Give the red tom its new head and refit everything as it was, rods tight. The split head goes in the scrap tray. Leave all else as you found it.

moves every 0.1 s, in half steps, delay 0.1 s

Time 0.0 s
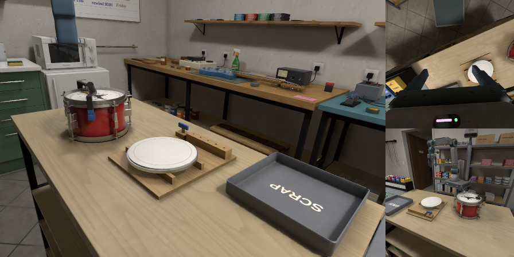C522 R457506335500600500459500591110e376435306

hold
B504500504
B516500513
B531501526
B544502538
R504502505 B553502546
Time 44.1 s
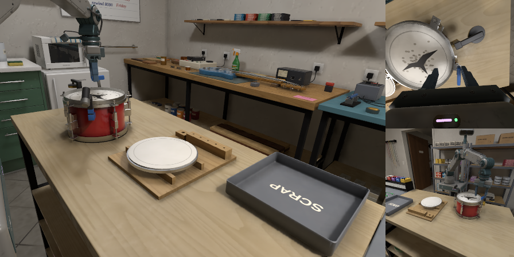C522 R403550487500600500454500589057e402475401

R527498474500514500500
R536498487500514500500
R537500503500514500500
R530502521500516500500
R520500533500516500500
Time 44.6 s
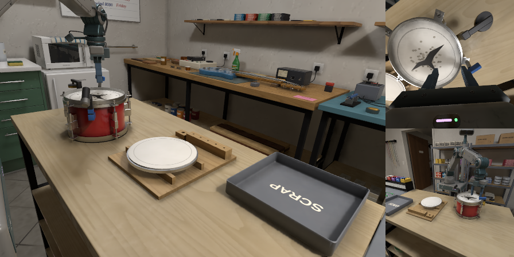C522 R411550484500600500466500594056e404471398

R505500535500514500500
R491500533500514500500
R478500528500514500500
R464500522500514500500
R454500506502514499500
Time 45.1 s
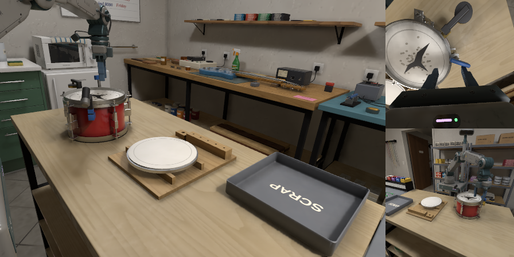C522 R409550492500600499480501598056e404481405

R454498491502514499500
R467496482500512500500
R486500484500508500500
R510504513
R524506537
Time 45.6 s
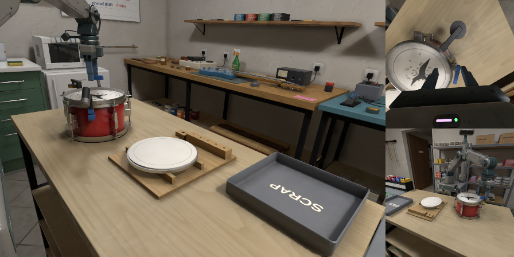C522 R401550491501600500490500599056e398478403

R521508534
hold
R501498497
hold
hold
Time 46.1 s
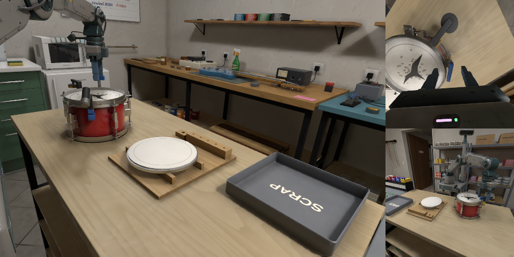C522 R404551496501600500490500599056e400487408

R503500501
hold
R502500499500500500460
R500500500500500500460
R499498498500500500460
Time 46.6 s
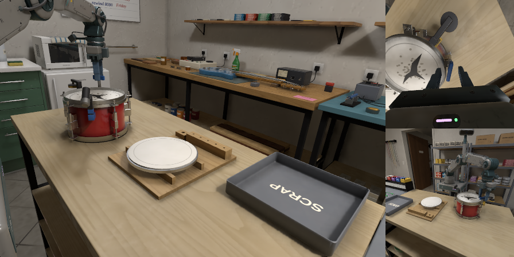C522 R405551496501600500490500599026e400487408

R497500499500500500484
hold
hold
R500500500501484502500
R500500500499456503500
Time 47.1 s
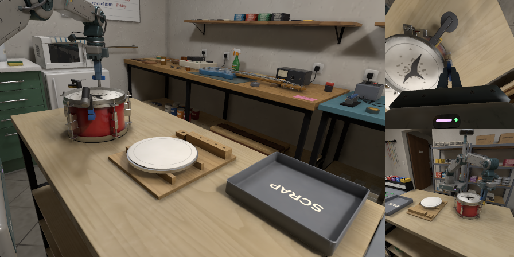C522 R405551496501600500488500599008e400487408

R500500500498428501500
R499500498500410500500
R499500498500400500500
R499500498498398501500
R500500500498398501500
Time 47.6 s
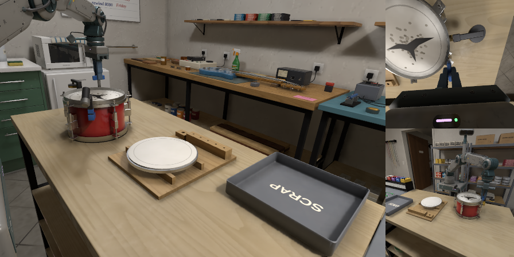C522 R405551496500600501423500564008e402486408

R500500500500398500500
R501500497500404500500
R500500500499416498500
R502488499499442498500
R503466496498474501500
